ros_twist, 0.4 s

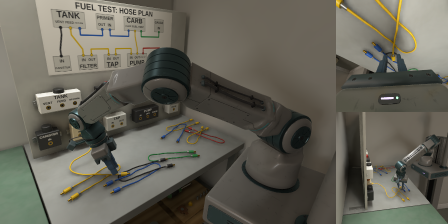R 515 256 41, -23 -29 -93, 78 -63 0, 25. Camera 2 610 509, 57 -73 -37, -78 -63 4

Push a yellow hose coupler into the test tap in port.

twist: {linear: {x: 0.001, y: -0.005, z: -0.014}, angular: {x: 0.00, y: 0.00, z: -0.01}}
gripper: {position: 0.014}
